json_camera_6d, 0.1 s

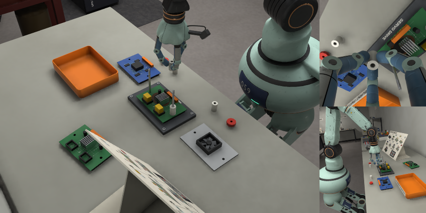R 37 -132 1017, -1 71 70, -69 50 -52, 13, tips 0 -14 146, 12 8 146, -13 7 146. Base. Camera 732, 0 -71 -70
{"arm": {"position": [0.037, -0.132, 1.017], "rotation": [0.721, 0.491, -0.489, -0.693, 0.504, -0.516], "gripper": 0.013, "thumb": [0.000, -0.014, 0.146], "index": [0.012, 0.008, 0.146], "middle": [-0.013, 0.007, 0.146]}, "base": [0.000, 0.000, 0.000]}

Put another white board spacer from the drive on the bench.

{"arm": {"position": [0.069, -0.118, 1.053], "rotation": [0.634, 0.547, -0.546, -0.773, 0.443, -0.454], "gripper": 0.000, "thumb": [0.000, -0.006, 0.143], "index": [0.003, 0.001, 0.142], "middle": [-0.004, 0.003, 0.141]}, "base": [0.000, 0.000, 0.000]}
